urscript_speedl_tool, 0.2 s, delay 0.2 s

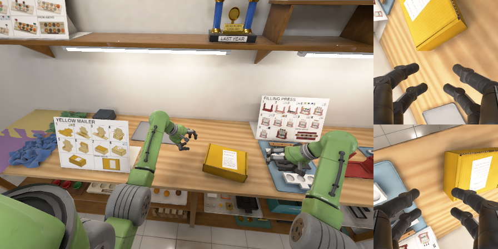R 417 579 379, -28 91 31, -88 -37 28, 49, tips 18 -33 147, 18 33 146, -18 33 147, -18 -33 146. L 13 581 513, 51 82 26, -59 55 -59, 52, tips 19 34 147, 18 -34 147, -18 -21 147, -18 21 146. Base. Camera 744, 0 67 75, 100 0 0

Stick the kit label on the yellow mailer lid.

halt
